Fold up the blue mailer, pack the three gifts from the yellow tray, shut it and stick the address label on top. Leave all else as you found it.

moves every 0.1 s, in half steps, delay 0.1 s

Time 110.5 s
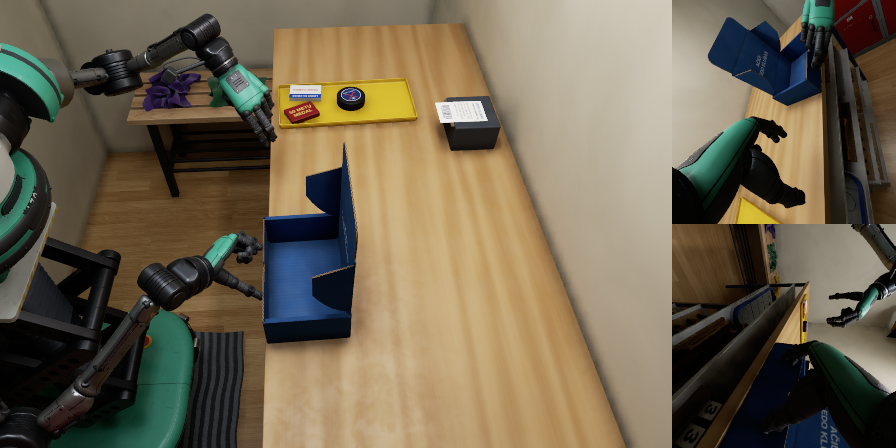C551 R465714400574567511487498599092t515493624i524600625m506600626r490540566l479539559e378713320 L455694485520597516437500578084t515503624i524404626m506404626r490460566l479461560e367689527

R590500502 L500522602500480500500
R590500504 L500522602502480500500t500501500i500499500m500499500
R590500504 L502522602502480500500
R592498504 L502522604502482500500
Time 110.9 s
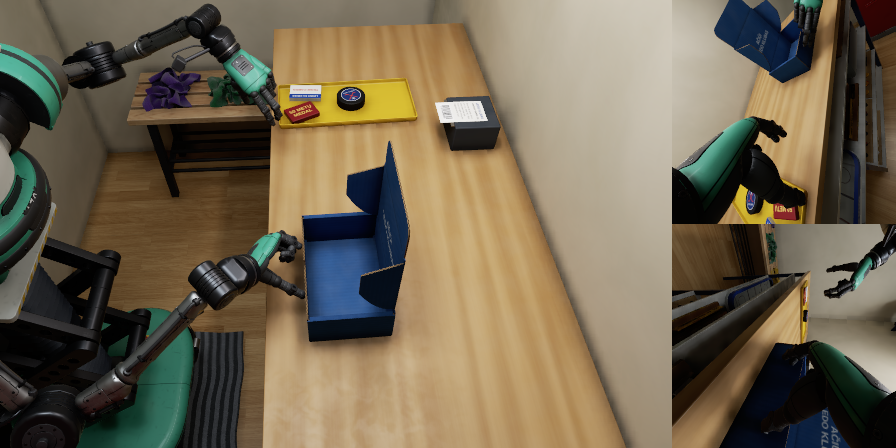C551 R484714401573567511487498599092t515493624i524600625m506600626r490540566l479539559e390709328 L456699507518597519427500568086t515504624i524403626m506403626r490460566l479461560e358687531

R590500504 L500524604500482500500
R590500504 L500522602500480500500m500499500
R590500504 L500522600502480500500
R586500503 L502522600502480500500t500501500i499499500
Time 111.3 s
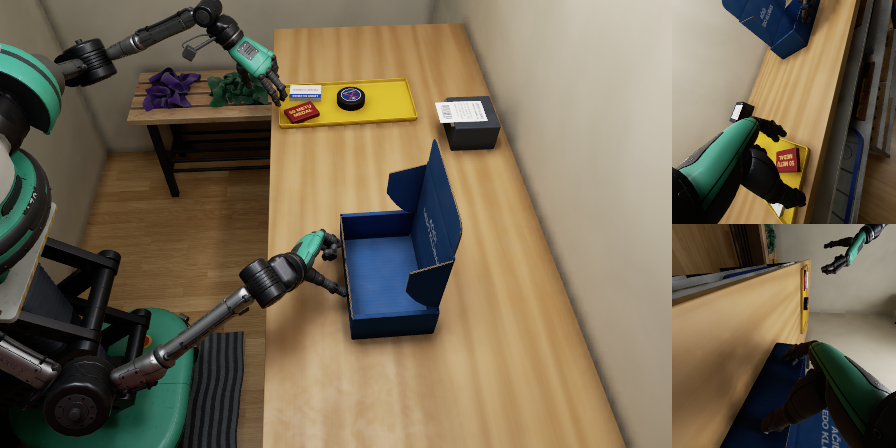C551 R504714402573567512486498599092t515493624i524600625m506600626r490540566l479539559e402701338 L456703529515597521418501557087t515504624i524402626m506402626r490460566l479461560e353686532

R556500502 L500524602502482502500
R518496497 L500520598502482500500
R481478477500512508500 L500512562500488500500
R456456454499522518500 L499504522
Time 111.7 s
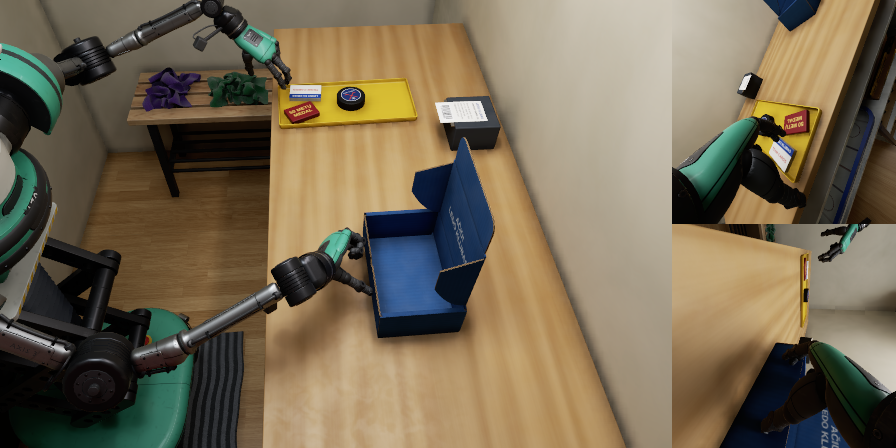C551 R510713401572569509490498599092t515493624i524600625m506600626r490540566l479539559e406697340 L456708548512597522412500547088t514505624i523401626m506402626r490460566l479461560e353685533

R442446444501528524500
R438448442503528526500i500501500m500501500
R436454443507528526500
R434462443509528524500t500499500i500502500m500502500
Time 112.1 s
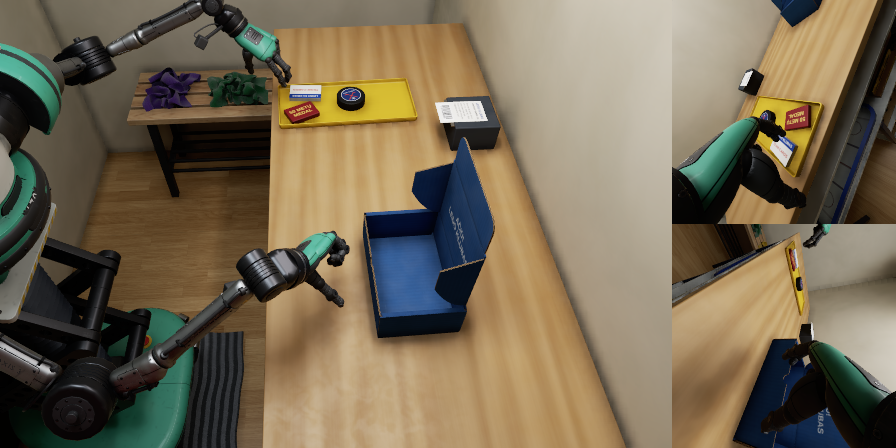C551 R496702388560580498510495599093t515493624i524601625m506601626r490540566l479539559e401698329 L456708548512597522412500547088t514505624i523401626m506402626r490460566l479461560e353685533

R430468445513530523500i500501500e466516459
R424476445515530521500t500498500i500501500m500502500e458520460
R422480445517528521500
R422478443519528521500t500499500i500501500m500502500
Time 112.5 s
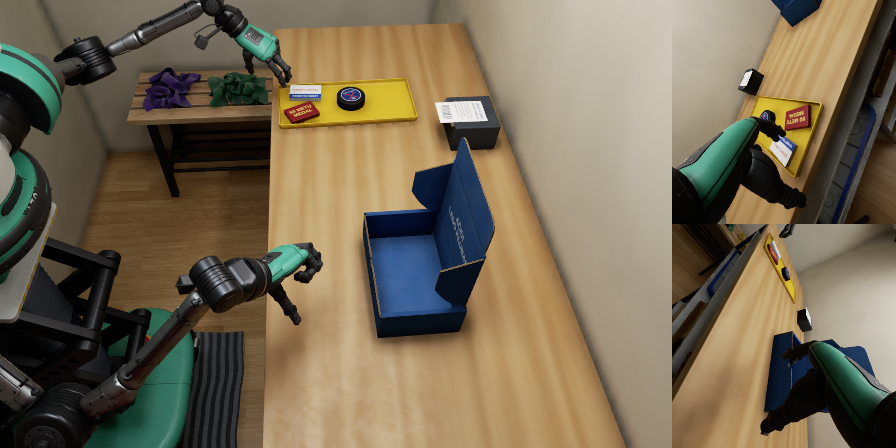C551 R481697376547588496532488594096t515491624i524602625m506602626r490540566l479539559e393701320 L456708548512597522412500547088t514505624i523401626m506402626r490460566l479461560e353685533

R422480443519528521500t500499500
R422482445517528521500i500501500m500502500
R422482445517528521500
R422480445519530519500t500498500i500502500m500502500e445512472
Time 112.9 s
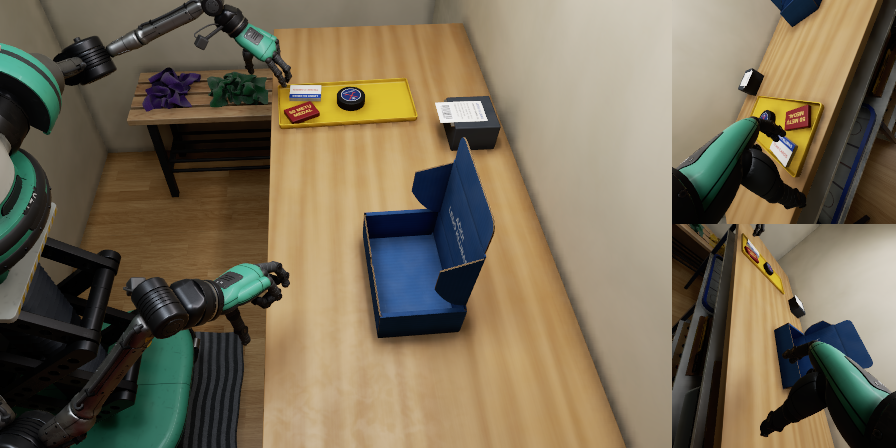C551 R464693365533594500553481583096t515490624i524604625m506604626r490540566l479539559e381704311 L456708548512597522412500547088t514505624i523401626m506402626r490460566l479461560e353685533

R422480445519530519500e445514478
R422482443519528521500
R422482443517528521500t500499500m500501500
R426482445517526521500i500502499
